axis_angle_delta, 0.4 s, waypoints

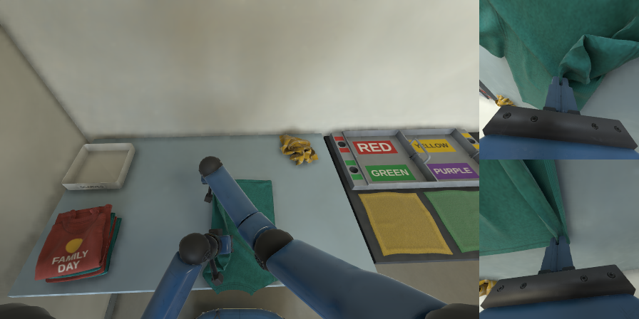R 626 94 54, 38 0 -93, -1 100 0, 4. L 368 39 68, 37 -32 -87, 5 94 -33, 4. Base. Head 0 50. Camera 107 0 818, 64 0 -77, 0 -100 0

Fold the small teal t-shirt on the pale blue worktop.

right position: 0.0 0.0 0.0; rotation: 0.07 0.99 -0.10 0.4; gripper: 0.6
left position: 0.0 -0.2 -0.3; rotation: -0.80 -0.28 -0.52 0.1; gripper: 0.5
base: 0.0 0.0 0.0
head: 0.0 0.1
